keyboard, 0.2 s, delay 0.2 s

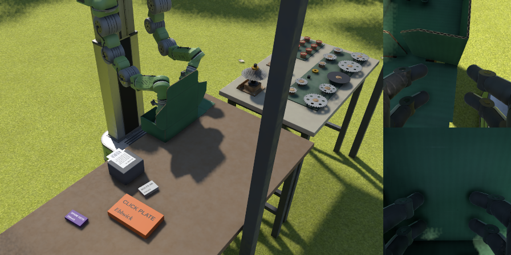R -114 1202 1486, 8 99 -6, 61 0 80, 52, tips 19 -34 146, 18 34 146, -18 34 146, -18 -34 146. L -46 1172 1715, -33 76 -56, -84 3 54, 44, tips 19 30 147, 18 -30 147, -18 -30 147, -18 30 147. Base. Camera 2002, 1 63 78, 100 -1 0

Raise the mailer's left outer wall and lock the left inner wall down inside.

R> z14 L> a4 r5 s3 i2 q3 l8 z12 thumb 0 2 0 index 0 -2 0 middle 0 -2 0 ring 0 2 0
